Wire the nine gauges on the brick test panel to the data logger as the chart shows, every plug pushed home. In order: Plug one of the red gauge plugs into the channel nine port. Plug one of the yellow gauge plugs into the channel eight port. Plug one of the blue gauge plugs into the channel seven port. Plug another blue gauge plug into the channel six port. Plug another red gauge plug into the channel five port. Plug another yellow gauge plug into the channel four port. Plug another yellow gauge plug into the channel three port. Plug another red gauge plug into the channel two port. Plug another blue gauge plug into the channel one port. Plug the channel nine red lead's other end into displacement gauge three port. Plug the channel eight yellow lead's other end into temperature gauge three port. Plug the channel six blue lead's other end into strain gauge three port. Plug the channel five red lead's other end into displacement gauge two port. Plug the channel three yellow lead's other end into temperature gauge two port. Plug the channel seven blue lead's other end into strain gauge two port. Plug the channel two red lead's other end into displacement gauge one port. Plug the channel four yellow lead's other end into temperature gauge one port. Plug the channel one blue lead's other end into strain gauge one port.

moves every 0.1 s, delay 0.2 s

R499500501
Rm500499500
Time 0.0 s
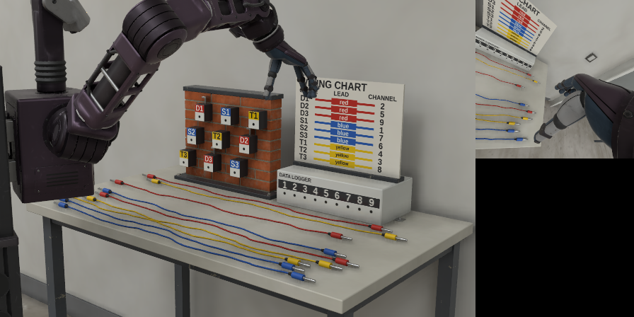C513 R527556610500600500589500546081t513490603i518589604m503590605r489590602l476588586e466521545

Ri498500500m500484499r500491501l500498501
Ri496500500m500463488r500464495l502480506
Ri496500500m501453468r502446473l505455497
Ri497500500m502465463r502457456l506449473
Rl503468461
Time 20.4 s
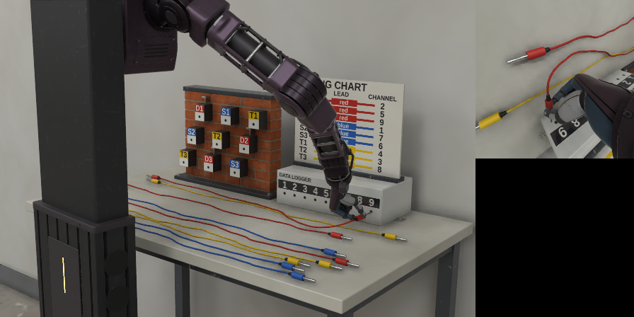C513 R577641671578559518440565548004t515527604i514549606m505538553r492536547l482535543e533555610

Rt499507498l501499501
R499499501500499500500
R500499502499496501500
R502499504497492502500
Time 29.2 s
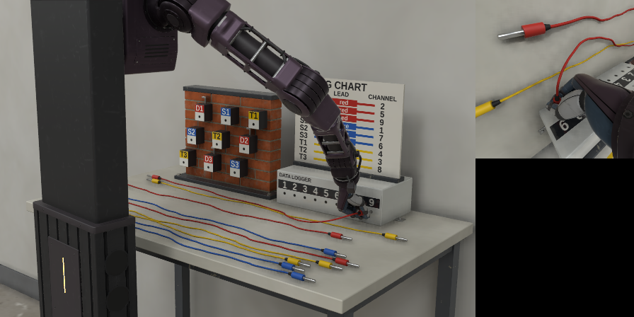C513 R583642677579559519441565548000t518538602i515545605m506538553r492536547l482535542e535555619

Rt498491501i499508500m500499502r500500501l500499502
Rt497489502i499511500m500499503r500499503l500499503
R496499498t497490502i499510501m500499506r500497504l501498505
R492498497i499504500m500500504r500499505l500499503
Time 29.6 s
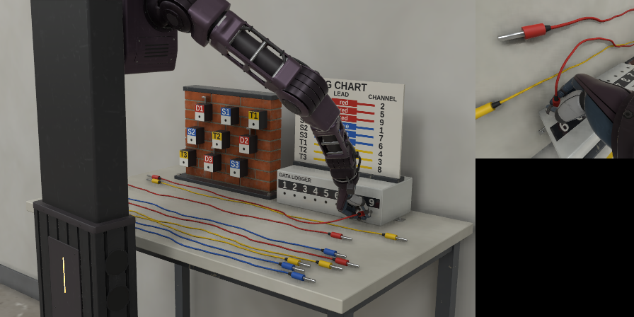C513 R582642676579558519441564549000t516531603i514551605m506537554r492536547l482535543e535555618

R492498497t498496501m500500505l500500503
Ri500499500m500500502r500499503l500500501
Rm500500502r500500502l500500501
Rm499500502r500500502l501499502
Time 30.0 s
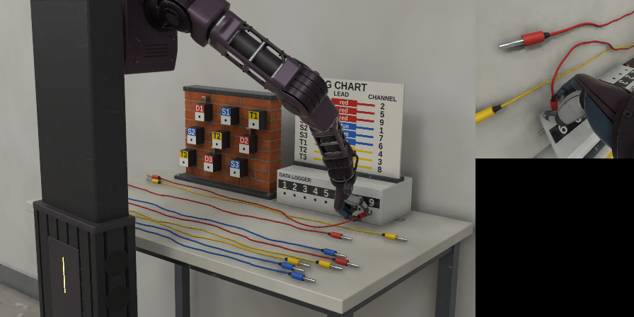C513 R580642675579558519441564549012t513523605i513557605m506537560r492534553l482534548e535555616

hold
R498499500t500502499m500500502
R497499499t500501499i500499500
R496500498
R497500498t500499500
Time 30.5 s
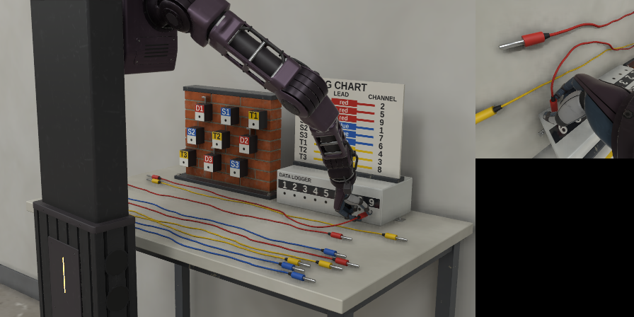C513 R580642675579558519441564549012t513522605i513557605m505536562r492534555l482533550e534555615

hold
hold
Rt500503500i500496500
hold
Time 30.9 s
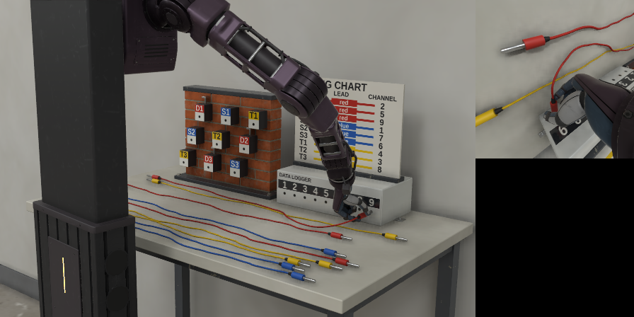C513 R580642674579558519441564549011t513522604i513557605m506537562r492534555l482533550e534555615

Rt500504500i500496500
Ri500496500
Rt500503500i500495500
Rt500503500
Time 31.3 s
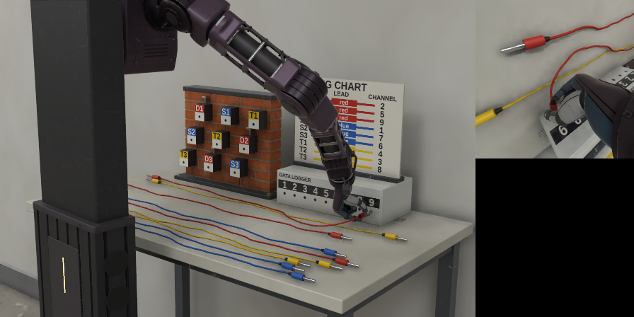C513 R580642674579558519441564549007t513525604i513553605m506537563r492534555l482533550e534555615

Rt500498500i501495500
Rt500503499i501495498
Rt501510497i502489496m500500497r500500498l500500498
Rt501513496
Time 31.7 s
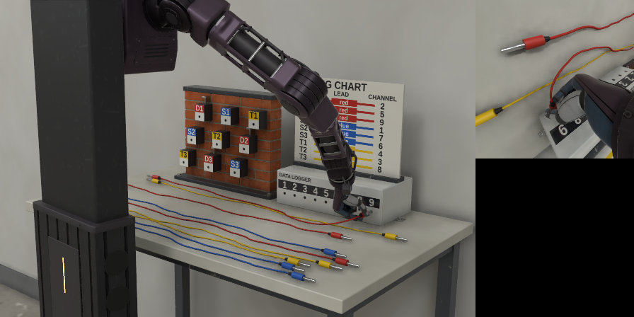C513 R580642674579558519441564549003t513527604i513550606m506537563r492534555l482533550e534555615

Rt500509497i501492497r500500497
Rt500507498m500500497l501500498
Ri501493497r500500498
Rm500500497r500500498l501500498
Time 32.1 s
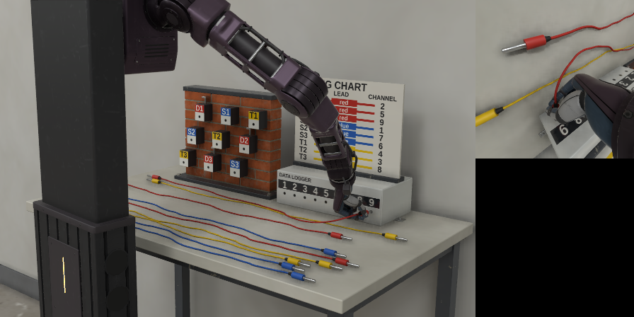C513 R580642674579558519441564549000t513532603i514544604m506537560r492534553l482533548e534555615

Rt500508497i501492497m500500497r500500498l500500498
Rt501511496i502490496r500500498
Rt501513495i502488495m500500498r500500498l500500498
Rt501516494i503486493m500500498
Rt502518492i503484491r499501498l500501499
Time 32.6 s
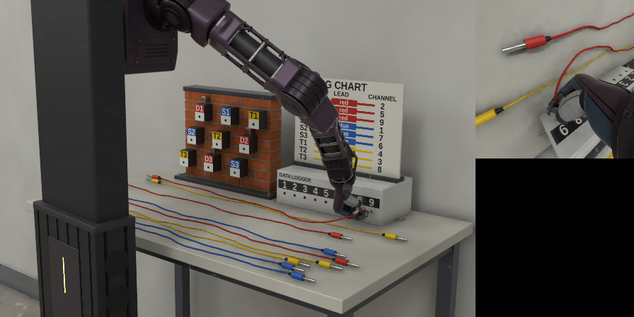C513 R580642674579558519441564549000t513532603i515542603m506537555r492534550l482533545e534556615

R497497501t502519491i504483490m500501498
R497496501
R497495501t502519491i504483490r500501499l500501499
R497495502
R498495503
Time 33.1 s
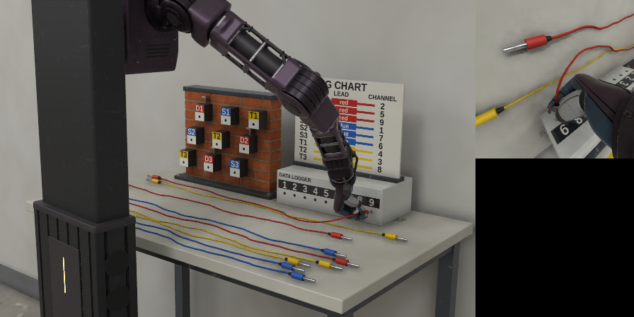C513 R580642674579559519441564548000t514535602i515541603m506538553r491534548l482534544e534555614

R500495505
R503496509
R506496512
R507495513
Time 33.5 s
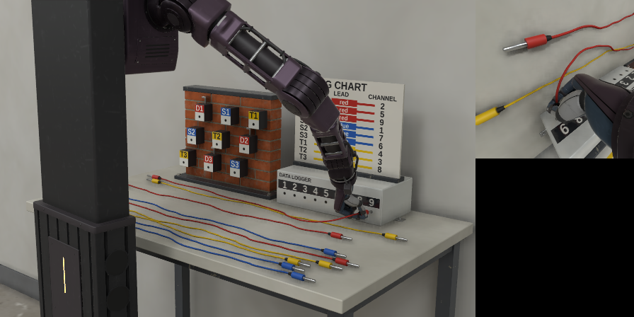C513 R580642674579559519441564548000t514535602i515541603m506538553r492535547l482535543e534555615

R506495512i504482490r500501500l500501500
R504495510t500518491
hold
R500494506i504480489
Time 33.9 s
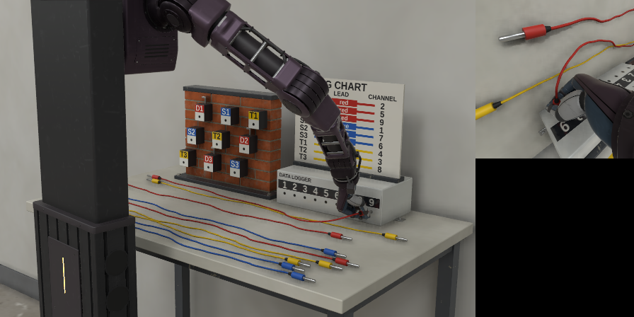C513 R583642676579559518441565548000t516536602i514542603m506538553r492536547l482535543e535555618

hold
Ri504480490
R499496504t499508497i501490496
R498499500t500499500i500500499
R498499498t500497500i500502499
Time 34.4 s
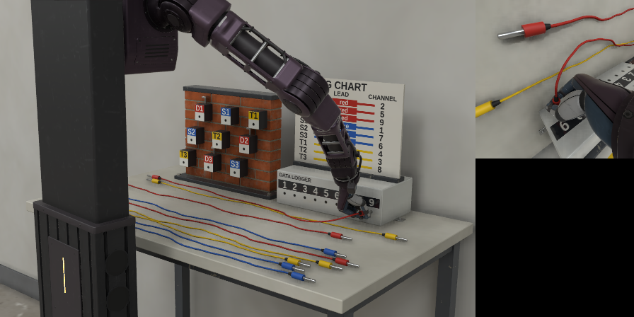C513 R583642677579559519441565548000t517536602i514543604m506538553r492536547l482535543e535555619

Rt500496500i500504500
R498499499t498492501i499510501m500499502r500500501l500499502
Rt497491502i499512501m500500504r500497503
R496499498t497492502i499511501m500499507r500498505l501498505
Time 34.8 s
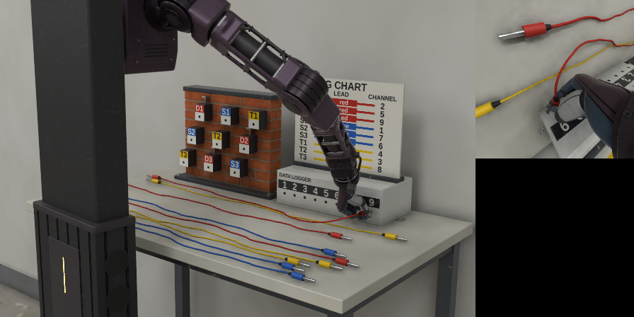C513 R583642676579558519441564548000t517532602i514547604m506538553r492536547l482535543e535555618

R492498497t497494501i499504500r500499503l500499502
R491497497m500500505r500500502l501498503
Rt499498500i500499500m500500502r500500502l500499502
Rm499500502
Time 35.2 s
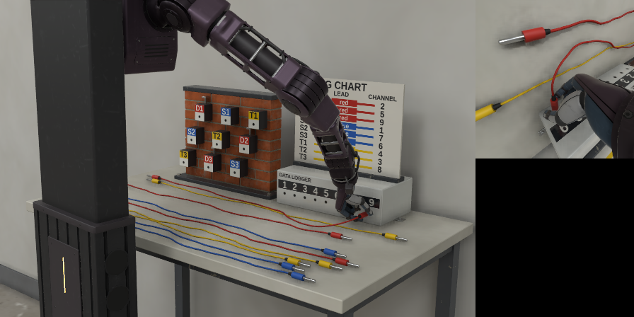C513 R581642675579558519441564548011t513523604i513558605m506537559r492534551l482533547e535555617

Rr500500502
Rm500500501r500500502l500500501
R498499500m500500501
R496499500l501500501
R494499501r500500501
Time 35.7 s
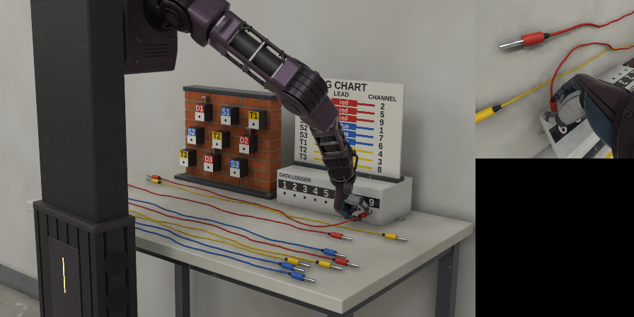C513 R580642675579558519441564549012t513522604i513558605m505536562r492534554l482532549e535555616

hold
hold
hold
Rt500504500i500496500
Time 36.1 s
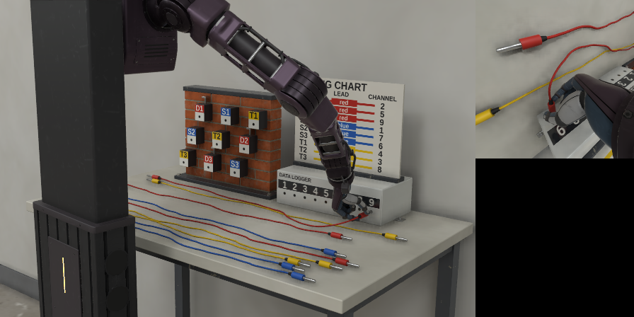C513 R579641675579558519441564549012t513522604i513557605m505536562r492534555l483532550e534556615

R499499500
Rt500504500i500496500
Rt500504500i500496500
Ri500496500
Rt500504500i500495500
Rt500502500i499500500
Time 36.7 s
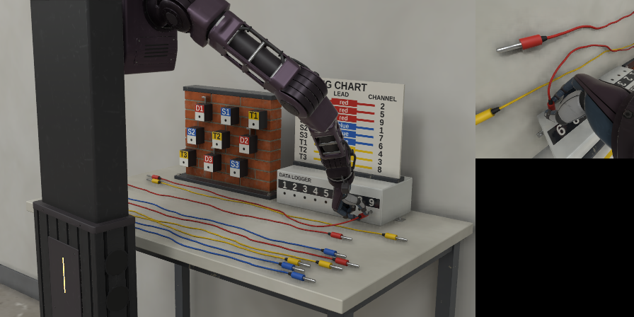C513 R579641675579558519441564549006t513526604i513553605m505536562r492534555l483532550e534556615

Rt500504498i501495498m500500499
Rt501509497i502490496m500500498r500500498l500500498
Rt501512496i502486495m500500497
Ri502488496r500500497
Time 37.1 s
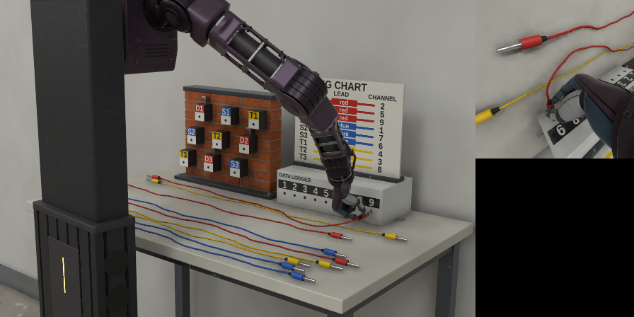C513 R579641675579558519441564549003t513528604i513552606m505537562r492534555l483532550e534556615

Rt501512496m500500497l501500498
Rr500500498
Rm500500497r500500498l501500498
hold
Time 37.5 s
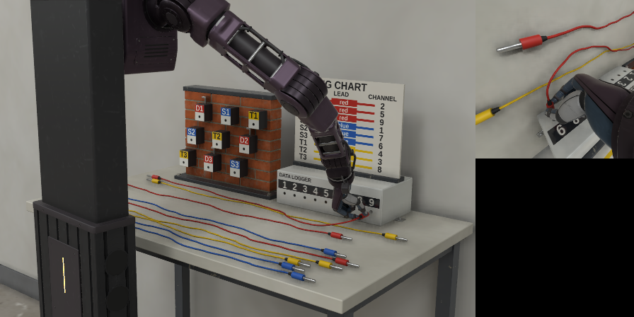C513 R579641675579558519441564549002t513529604i513550605m505537559r492534553l483532548e534556615

Rm500500497r500500498l500500498
R500499500t502519492i503481492r500500498
R502498501t503524489i504477489m500500498l500501499
R503497501i504476488m500501498r500501498l500501499
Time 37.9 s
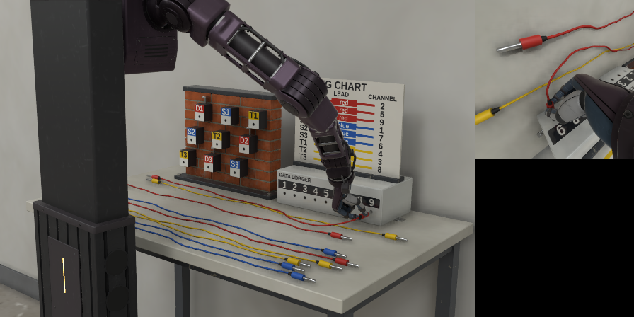C513 R579641675579558519441564549002t513529604i514550605m505537556r492533550l483533545e534556615

hold
R501499502l500501499
R502499504m500500499r499501499
R504499506
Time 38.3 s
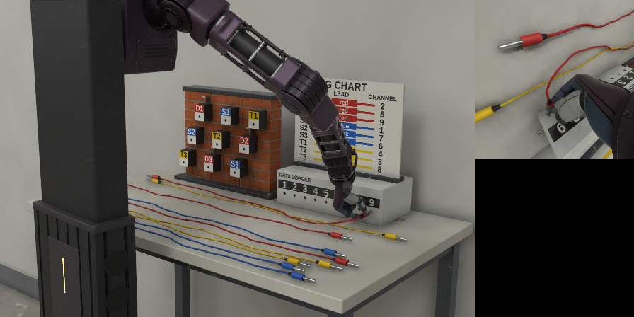C513 R580641675579559519441564548001t513530604i514550605m505538553r492534548l482534544e535555615

R505499506
R505499507
R504499506
R503499505
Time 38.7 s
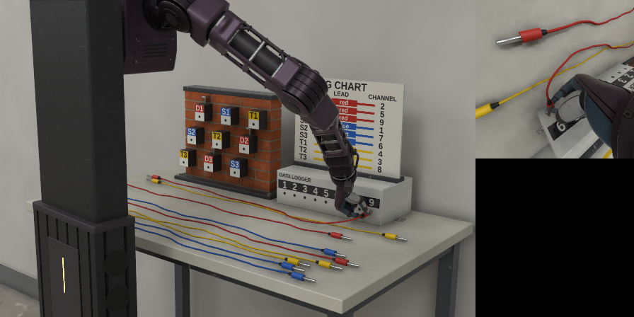C513 R581641676579559519441564548001t513530604i514550605m505538553r491535548l482534543e535555617

hold
hold
R502499503t503522490i504477489r500501499
R500499501t501511496i501488496
R498499499t500499500i501500500r500499500
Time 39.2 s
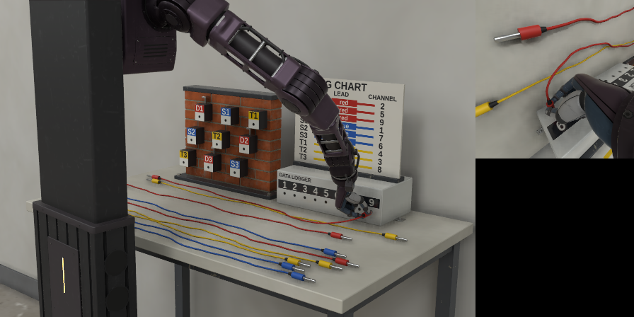C513 R581641677579559519441564548001t513530603i514550605m505538553r491535548l482534543e535555618

R498499499t500498500i501502500r500499500
Rt500497500i500503500
R498500500
R497500499i500501500
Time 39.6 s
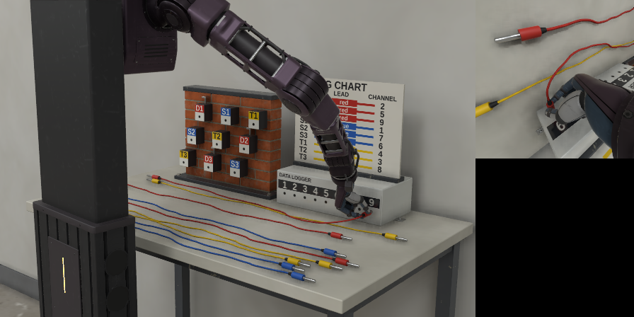C513 R581641677579558519441564548004t513528604i514552605m505538553r492535547l482534543e535555617

R495500497
R493500494t500498500m500499504r500500503l500499501
R491500493t500498501i499500500m500498506l500499504
R491499492i499501500m500499507r500499506l500499504
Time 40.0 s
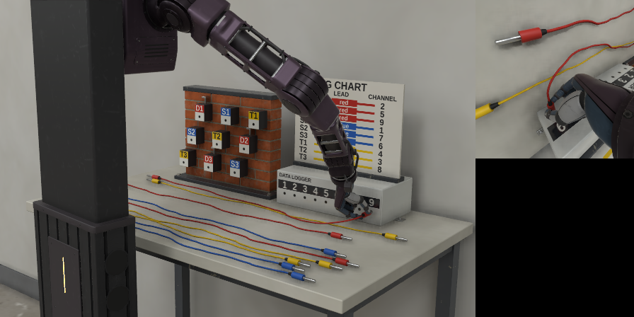C513 R581641676579558519441564549007t513526604i514554605m505538553r492535547l482534543e535555616

R493499495
Rt500499500m500501503r500500504
Rm500500502r500500502l500500501
Rt500505500i500496500m500500502r500500502l500500503
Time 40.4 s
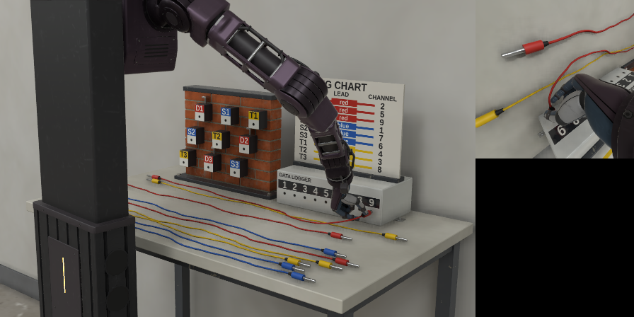C513 R578641673579558519441564549008t513524605i513555605m505536560r492534553l482533547e534555612

Rt500505500r500500501
Rt500505500i500495500
Rt500505500i500495500
Rt500504500i501495500
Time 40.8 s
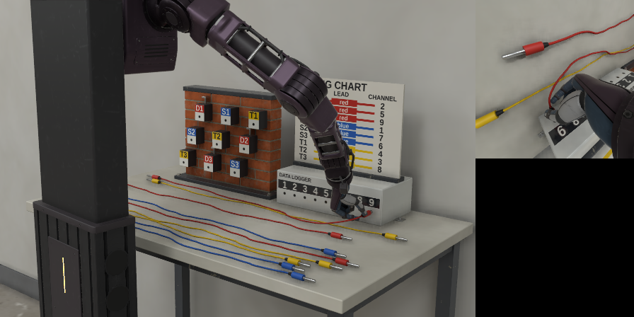C513 R578641673579558519441564549004t513527605i513552605m505536562r492534556l482533550e534555612

Rt500504500i501495500
Rt500505500i501495500
Rt500505498i500495498
Rt501513495i502487495m500500498r500500498l501500498
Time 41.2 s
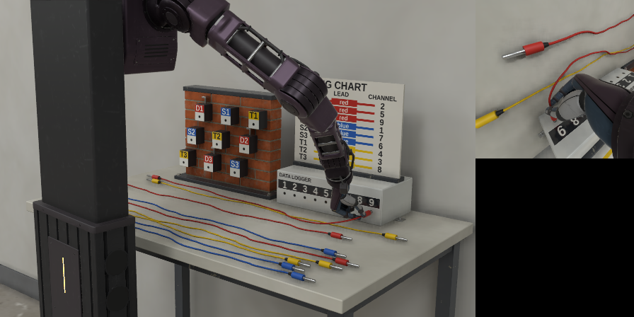C513 R578641673579558519441564549000t513531605i514548606m505536562r492534556l482533550e534555612

Rt501519493i503481492m500500497
R499500501t502519493i504480492r500500497
Rt501516494i502484494m500500497l501500498
Rt500510497i501491497m500500497r500500498
